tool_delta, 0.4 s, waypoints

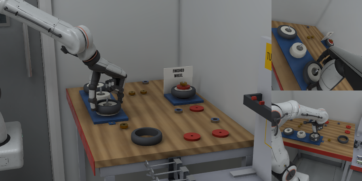R -118 532 1557, -2 100 -1, 76 2 65, 69, tips 21 5 177, 21 128 178, 9 64 89, -15 61 79, -31 60 72. Base. Camera 590, -1 30 95, 100 2 0

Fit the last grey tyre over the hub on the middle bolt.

R436490455498499502508t500494500i500505500m500498510r500498505l500499505 B500500500
